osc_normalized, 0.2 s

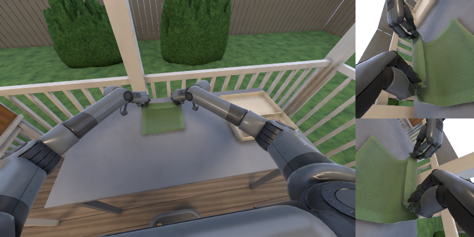R 713 -92 919, 40 -1 -92, 34 93 14, 0, tips 15 37 124, 24 49 125, 6 51 126, -13 47 121. L 722 105 919, 39 -1 -92, -27 95 -13, 0, tips 16 -36 124, 24 -52 125, 6 -52 125, -13 -48 121. Base. Head -8 50. Camera 127 -11 1477, 64 -9 -77, -14 -99 0

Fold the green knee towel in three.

[-0.143, 0.007, -0.107, -0.002, 0.102, 0.066, 1.00, 0.000, 0.000, 0.000, 0.000, 0.000, 0.000, 0.000, 0.000, 0.000, 0.000, 0.000, 0.000, -0.141, 0.002, -0.109, 0.022, 0.096, -0.050, 1.00, 0.000, 0.000, 0.000, 0.000, 0.000, 0.000, 0.000, 0.000, 0.000, 0.000, 0.000, 0.000, 0.000, 0.000, 0.000, 0.000, 0.000]
